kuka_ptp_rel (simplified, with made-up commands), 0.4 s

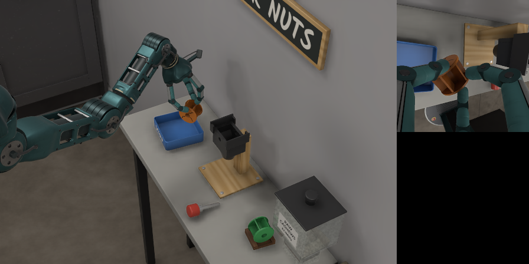R joints -16 58 60 -2 -84 132, 703 99 194, 20 -46 -86, -61 -75 26, 35, tips 0 -31 152, 12 7 146, -28 16 152. Torso joints 712. Base. Camera -126 -974 1343, 45 57 -69, 78 -62 0

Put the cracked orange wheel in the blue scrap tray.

PTP_REL {A1 -3.94, A2 -2.19, A3 -7.96, A4 4.45, A5 9.79, A6 -7.00}
GRIP(20.3)
